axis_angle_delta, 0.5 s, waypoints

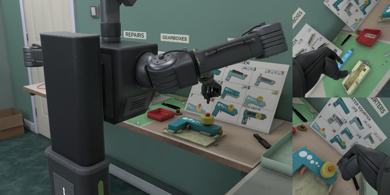R 457 -131 946, 0 0 -100, 100 0 0, 0, tips 17 37 67, 15 40 105, 5 37 63, -8 33 55, -18 33 50. L 401 334 937, 0 0 -100, -97 26 0, 13, tips 13 -21 104, 13 -58 105, 6 -36 62, -9 -33 55, -18 -33 50. Base. Camera -602 -738 1323, 71 64 -29, 67 -74 -1

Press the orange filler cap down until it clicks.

right position: 0.0 0.0 3.3; rotation: -0.76 0.64 0.12 0.3; thumb: 0.0 0.0 0.0; index: 0.0 0.0 0.0; middle: 0.0 0.0 0.0; ring: 0.0 0.0 0.1; little: 0.0 0.0 0.0
left position: 0.0 0.0 0.0; gripper: 1.4; index: 0.0 0.0 0.0; middle: 0.0 0.0 -0.1; ring: 0.0 0.0 -0.1; little: 0.0 0.0 -0.1
base: 0.0 0.0 0.0
